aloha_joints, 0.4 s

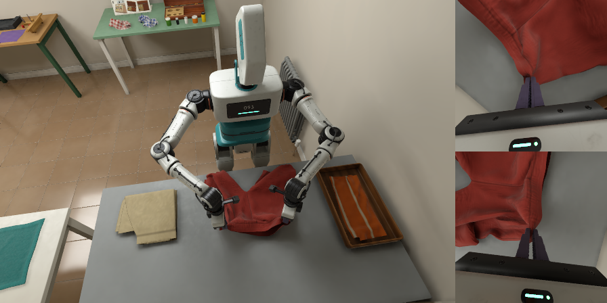R joints 83 35 -84 78 84 -81 -44, 577 -179 124, 12 12 -99, 99 -5 11, 8. L joints 85 19 -87 69 79 -85 -69, 590 104 124, 14 0 -99, -86 49 -12, 3. Torso joints 384. Base. Camera 886 -160 1143, -58 4 -82, 12 99 -4
[1.484, 0.328, -1.518, 1.212, 1.377, -1.481, -1.196, 0.02, 1.445, 0.607, -1.464, 1.366, 1.473, -1.413, -0.775, 0.07, 0.384, 0.000, 0.000, 0.000]

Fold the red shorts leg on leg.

[1.561, 0.511, -1.437, 1.520, 1.389, -1.527, -0.863, 0.00, 1.551, 0.688, -1.428, 1.606, 1.437, -1.476, -0.640, 0.04, 0.384, 0.000, 0.000, 0.000]
